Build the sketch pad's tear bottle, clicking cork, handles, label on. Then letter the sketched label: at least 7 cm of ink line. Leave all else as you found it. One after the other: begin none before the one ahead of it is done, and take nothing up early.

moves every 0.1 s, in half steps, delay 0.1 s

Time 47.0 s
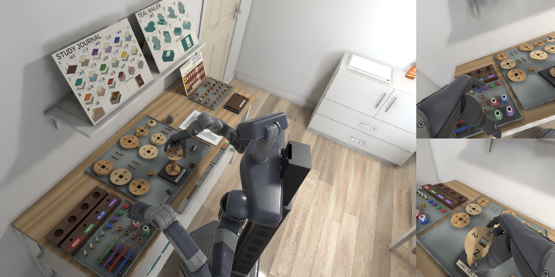C545 R500785503490592461403500523061t515493624i515594625m506545563r490542556l478542551e561791567 L478777410513594532592500462096t515512623i521394624m504394625r487393622l472396602e544762332

R501530501
R501534501
R501530501501500501500
R503518500t499514502i501486501r500501499
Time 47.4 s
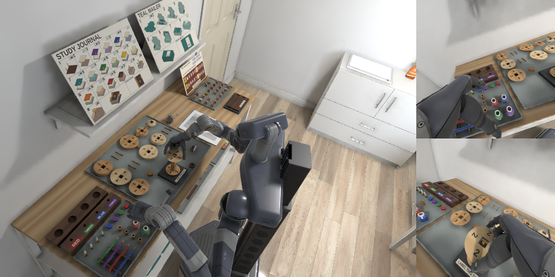C545 R500790503491591461403500522061t515493624i515594625m506545563r490542556l478542551e564795566 L478777410513594532592500462096t515512623i521394624m504394625r487393622l472396602e544762332

hold
hold
hold
R501506501
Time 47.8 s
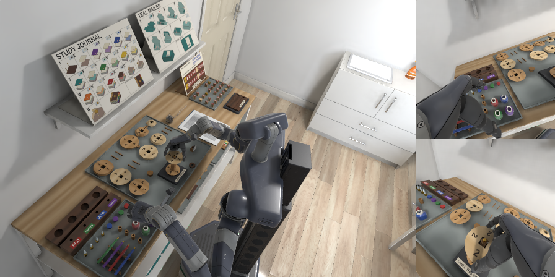C545 R500792503490592461403499522061t515493624i515594625m506545563r490543556l478542551e566797565 L478777410513594532592500462096t515512623i521394624m504394625r487393622l472396602e544762332

R501514501
R501520501
R501524501
R503536500e529524489
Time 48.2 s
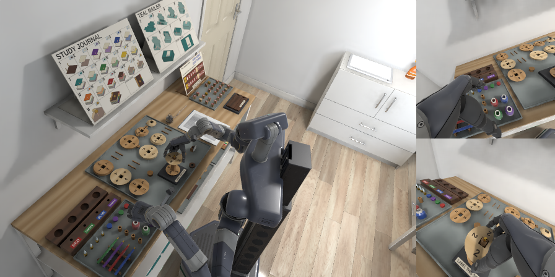C545 R500795503490592461403499522061t514493624i515594625m506545563r490543556l478542551e568800564 L478777410513594532592500462096t515512623i521394624m504394625r487393622l472396602e544762332

R503546500t501514502e539530484
R501552501e543536476
R501552501e544536472
R503550500e541532472
